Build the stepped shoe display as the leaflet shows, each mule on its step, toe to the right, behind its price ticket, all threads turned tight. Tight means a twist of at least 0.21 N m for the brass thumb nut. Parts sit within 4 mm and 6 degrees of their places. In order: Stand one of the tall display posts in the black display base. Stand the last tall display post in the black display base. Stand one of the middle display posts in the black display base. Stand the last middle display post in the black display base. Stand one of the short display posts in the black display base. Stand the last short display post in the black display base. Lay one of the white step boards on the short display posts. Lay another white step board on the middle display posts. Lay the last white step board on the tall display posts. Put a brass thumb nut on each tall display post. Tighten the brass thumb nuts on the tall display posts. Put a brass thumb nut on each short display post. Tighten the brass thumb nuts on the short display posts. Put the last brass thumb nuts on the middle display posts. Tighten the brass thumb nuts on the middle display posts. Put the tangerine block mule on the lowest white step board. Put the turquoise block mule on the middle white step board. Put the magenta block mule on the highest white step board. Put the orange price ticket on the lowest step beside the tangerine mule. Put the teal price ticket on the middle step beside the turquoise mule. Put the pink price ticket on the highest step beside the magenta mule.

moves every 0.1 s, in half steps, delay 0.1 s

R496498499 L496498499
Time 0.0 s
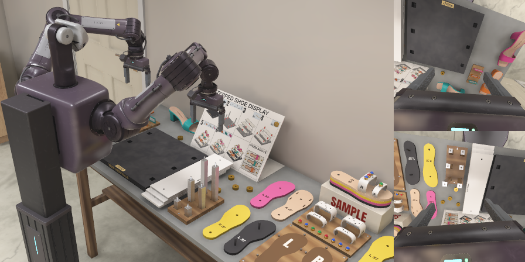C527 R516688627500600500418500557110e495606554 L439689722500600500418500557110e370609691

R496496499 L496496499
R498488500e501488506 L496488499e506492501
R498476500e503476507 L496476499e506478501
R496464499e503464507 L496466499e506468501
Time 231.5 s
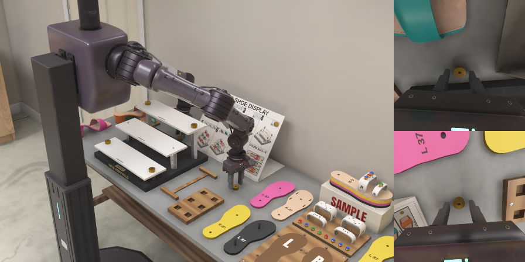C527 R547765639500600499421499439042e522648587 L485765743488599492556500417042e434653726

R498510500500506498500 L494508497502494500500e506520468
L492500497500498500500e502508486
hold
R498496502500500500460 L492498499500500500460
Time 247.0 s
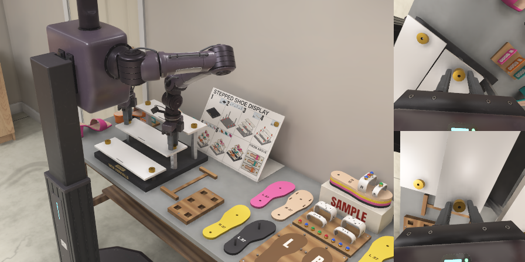C527 R481735667500600500530500595035e526623626 L425736724500600500513499599035e367640760

R498498498500390500500 L500498498500398500500
R498500500500416500500 L498500498500420500500
R498500498500460500500 L498500498500462500500
hold
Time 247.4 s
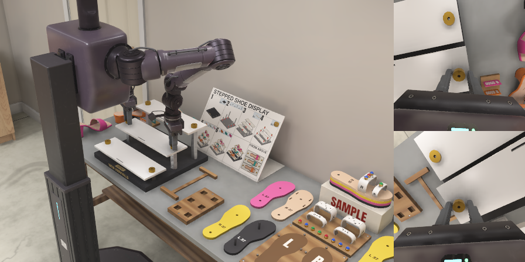C527 R481735667500600500462500593035e525619629 L425736724500600501450499587035e366643760

hold
R500498498500500500480 L500498498500500500479
hold
hold
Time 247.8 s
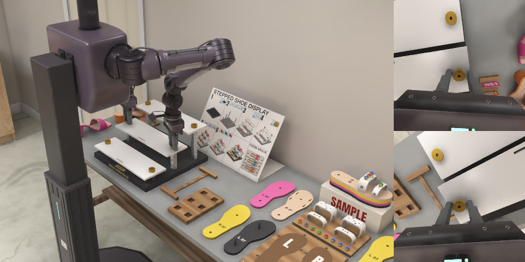C527 R482735667500600500461500592035e525619629 L425736724500600500449500586035e366643760

hold
R498500498
hold
R498500498500526500500 L498498498500524500500e506490503
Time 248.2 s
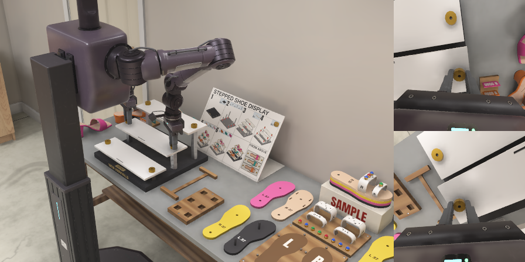C527 R482735667500600500461500592025e525619629 L425736724500600500450500586025e366643760

R498500498500570500500 L498498498500564500500
R498500498500600500500 L498498498500592500500
R498500498500608500500 L498498498500600500500
R498500498500608500500 L498498498500602500500
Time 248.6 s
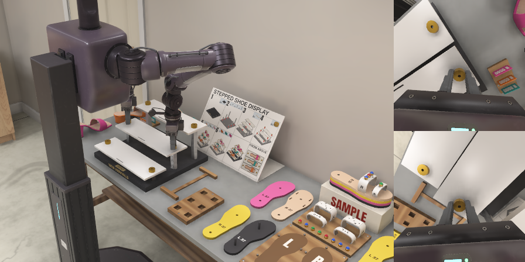C527 R482735667500600500515500599025e526622627 L425736724500600500498500600025e366641760

R498500498500610500500 L498498498500602500500e512488502
R498500498500610500500 L498498498500602500500
R498500498500610500500e502520488 L498498498500602500500
R498500498500610500500 L498498498502602500500
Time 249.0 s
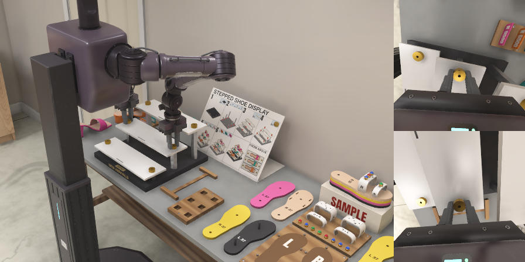C527 R482735667500600500584500555025e527628623 L425736724500600500569500572025e367639761

R498500498500610500500 L498498498502602500500
R498500498502610500500 L498498498500602500500e509486504
R498500498502610500500 L498498498500602500500
R498500498500610500500e499516494 L498498498502604500500
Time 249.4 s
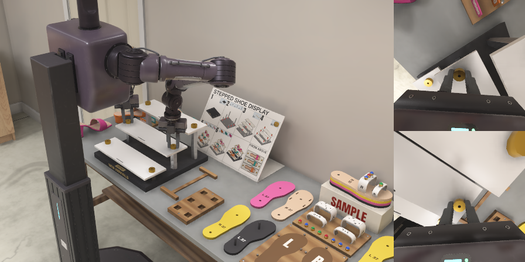C527 R482735667501600500597499475025e527633620 L425736724501600500600499503025e368637761

R498500498500610500500 L498498498500602500500
R498500500500610500500 L498498500500602500500
R498500498500610500500 L498498500502602500500
R498500498502610500500e498516489 L498498498502602500500e516486503
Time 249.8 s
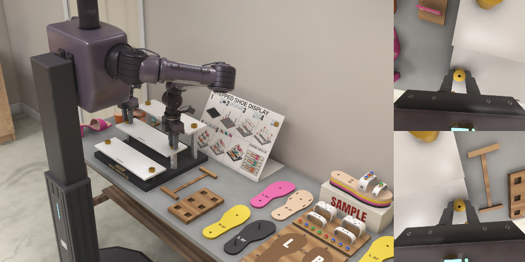C527 R482735667501600499546499411025e527637618 L425736724501600499573499432025e369635762

R498500498502610500500 L498498498502602500500
R498500500500610500500 L498498500500602500500
R498500500500610500500e499512494 L498498500500602500500
R498500500500610500500e502494502 L498498500502602500500
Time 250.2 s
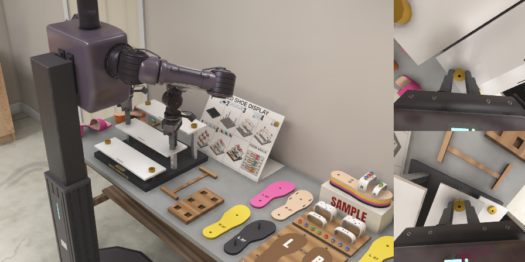C527 R482735667500600499464499407025e526641615 L425736724500600499505499400025e371633762

R498500498502610500500 L498498498502602500500
R498500498502610500500e497508495 L500498500500602500500
R498500500500610500500e502498502 L500498500500602500500e516484503
R498500500500610500500e501494506 L498498498500602500500
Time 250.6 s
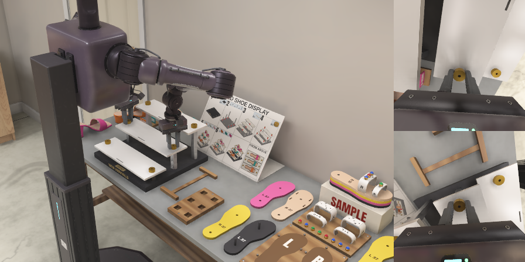C527 R482735667500600500407500464025e526641614 L425736724500600499433499426025e373630762

R498500500500610500500 L498498498500602498500
R498500498500610500500 L498498498500602498500
R498500498502610500500e498512489 L498498498500602500500
R498500498502584500500 L500498498500580500500
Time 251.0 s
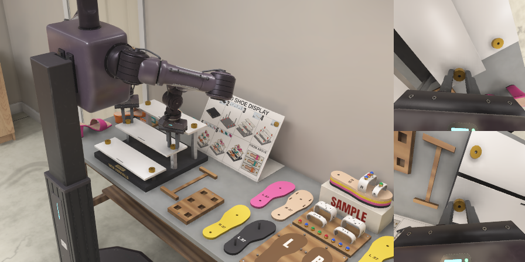C527 R482735667500600500411500545025e526643614 L425736724500600500400500494025e375627763

R498500500500540500500 L498498498500538500500
hold
hold
R498500498
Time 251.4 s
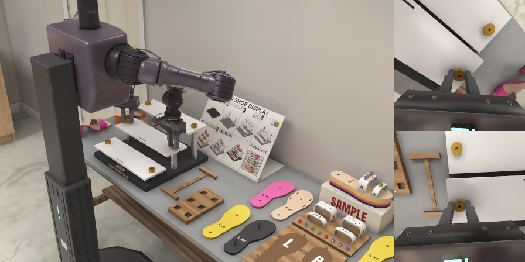C527 R482735667500600500427500568025e526643613 L425736724500600500402500521025e377626763

R498500498500500500510 L498498498500500500510
hold
hold
hold
hold
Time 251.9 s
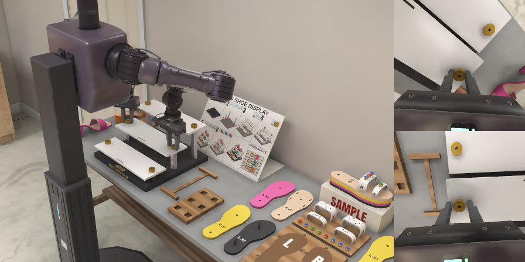C527 R481735667500600500427500568035e526643613 L425736724500600500402500521028e377626763

hold
R498498498500476500500 L500500498500476500500
R500498498500436500500 L500500500500434500500
R500500500502408500500 L498498500500406500500e494510497
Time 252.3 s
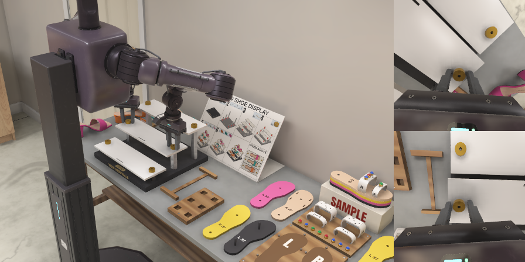C527 R481735667500600500418500557035e526643614 L425736724500600500400500506035e377626763

R498500500500400500500 L498498498500398500500
R498498498500398500500 L498500498500396500500
R498498498500398500500e504482511 L498500498500396500500
R498500498500398500500 L500498498500396500500
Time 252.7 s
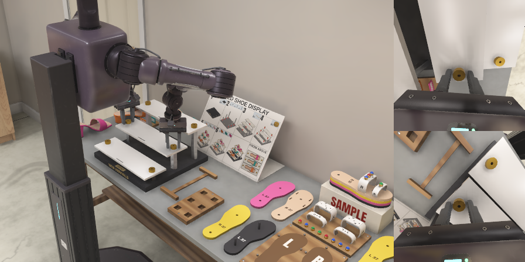C527 R482735667500600500401500485035e526641615 L425736724500600499424499435035e374629763

R498498498500396500500 L500498500500396500500e494508499
R500498498500398500500 L498500500502398500500
R498500498500398500500e502482513 L498500498502398500500
R500500498500398500500 L499498496500396500500
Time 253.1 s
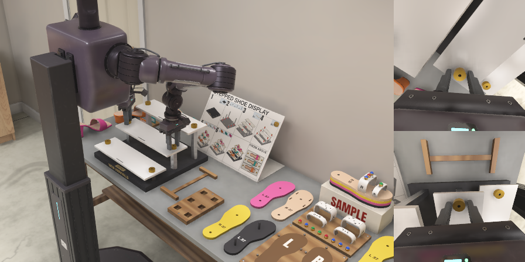C527 R482735667500600499440499420035e527637617 L425736724500600500493500400035e372631762

R498498500500398500500 L500498498500396500500
R498498498500398500500e501478514 L500500498500398500500
R498498498500398500500 L498500500500398500500e494508499
R500498498500400500500 L498498500500396500500
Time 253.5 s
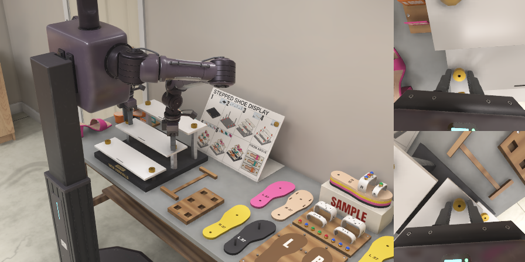C527 R481735667500600499514499401035e527633620 L425736724500600499565500424035e370635762

R500500500502398500500 L500498498500396500500
R498500498500398500500 L499500496500396500500
R498498498500398500500e497476516 L498498498502398500500e502508498
R498498498500398500500 L498498500502398500500
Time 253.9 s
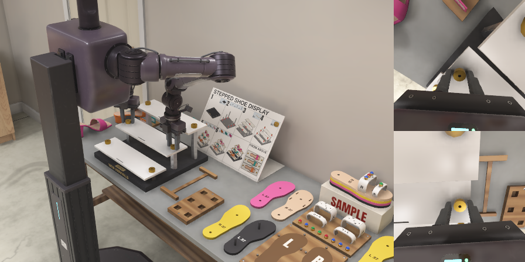C527 R481735667500600500579499439035e527629623 L425736724500600500600500493035e368637761

R500500498500398500500 L500498498500396500500
R498500498500398500500 L500500498500396500500
R498498498500398500500e499490504 L498500498500398500500e500508498
R498498498500398500500 L498498498500396500500
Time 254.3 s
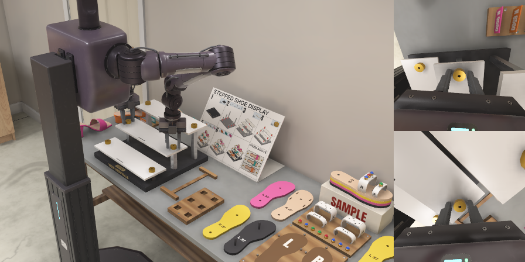C527 R481735667501600500599499512035e526624626 L425736724500600500575500566035e368639761

R498500498500398502500e502498500 L498498498500396500500
R500500498500398502500e501504494 L498500498500396500500
R500498498500398500500 L498500498500396500500
R500498498502398500500e501504496 L500498498500398500500e500506498
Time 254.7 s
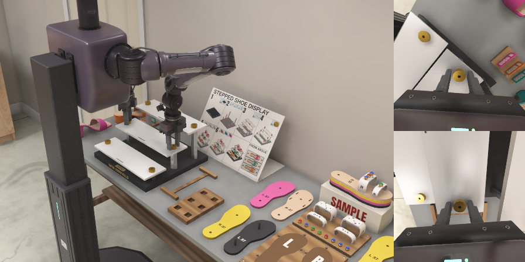C527 R482736667500600500562500578035e526624626 L425736724500600500506500600035e367641760

R498498498500398500500 L500498498500398500500
R498500498500422500500 L500498498500420500500
R500500500500462500500 L498500498500462500500
hold
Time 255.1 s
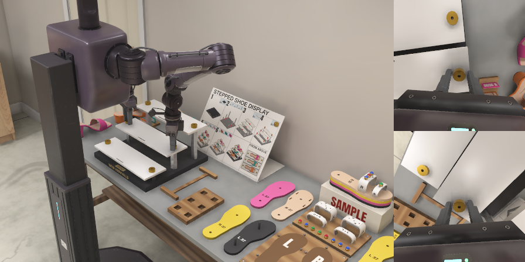C527 R481735667500600500503500600035e526622627 L425736724499600500445500583035e366643760

R498498498
R498498498500500500479 L498498498500500500479
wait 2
L500498498
hold
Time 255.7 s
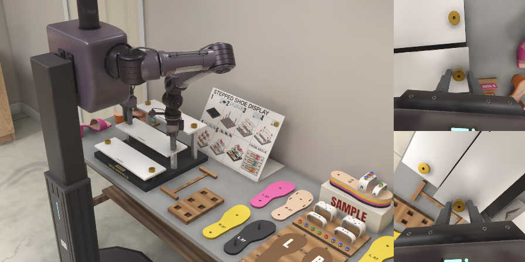C527 R482735667500600500501500600035e526622627 L425736724499600500444500583035e366643759

hold
hold
hold
R498500498502526500500 L500498498500526498500
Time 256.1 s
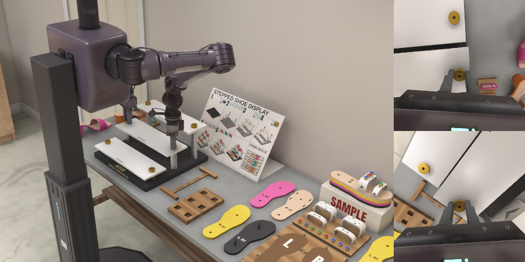C527 R482735667500600500502500600025e526622627 L425736724499600500444500583025e366643759

R498500498502570500500 L500500498500570498500
R500500498500600500500 L500500498500600500500e511488504
R500500498500608500500 L500498498500608500500
R498500498500610500500 L498498498500608500500
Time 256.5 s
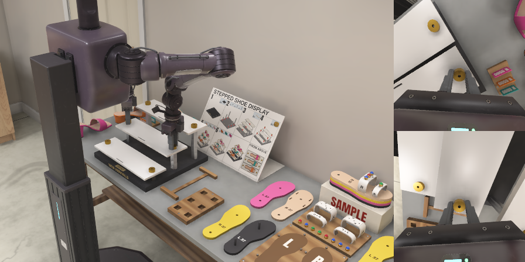C527 R482735667500600500554500584025e527625624 L425736724499600500496500600025e367642760

R498500498500610500500 L498500498500610498500
R498500498500610500500 L498500498500610498500e508488501
R498500498500610500500 L498500498500610500500
R498500498500610500500 L498498498500610500500
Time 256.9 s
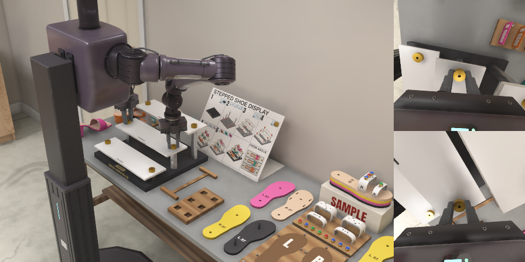C527 R482735667500600500599500516025e527631621 L425736724500600500571500570025e367639761

R498500498500610500500e499516494 L498498498500610500500
R498500498500610500500 L498498498500610500500
R498500498500610500500 L498498498500610500500e511484504
R498500498500610500500 L498500498502610500500
